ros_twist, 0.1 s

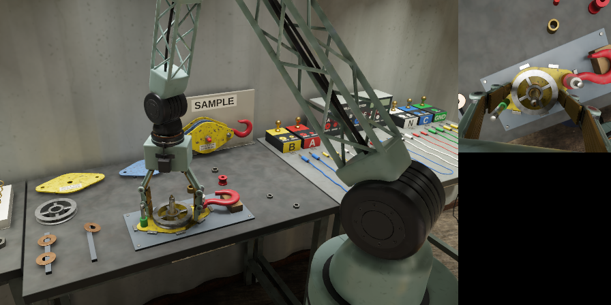R 281 -540 36, 0 0 -100, -87 50 0, 132. Camera 520 376 694, -38 -82 -44, -91 42 1

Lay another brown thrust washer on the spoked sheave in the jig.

twist: {linear: {x: 0.000, y: 0.000, z: 0.116}, angular: {x: 0.00, y: 0.00, z: 0.00}}
gripper: {position: 0.132}
